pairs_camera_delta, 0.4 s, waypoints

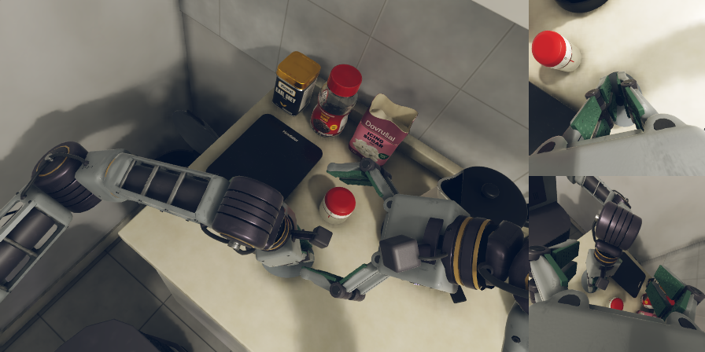R 74 57 446, -71 -8 70, 27 -95 17, 112. L 60 136 665, 35 39 85, 12 89 -45, 13. Camera 1607, 10 -47 -88

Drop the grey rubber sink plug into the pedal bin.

R: position x=+0 y=+0 z=+0 rotation rx=+0.0 ry=+0.1 rz=+0.0 | L: position x=+3 y=-14 z=-27 rotation rx=+0.0 ry=+0.0 rz=-0.1 grip=-6
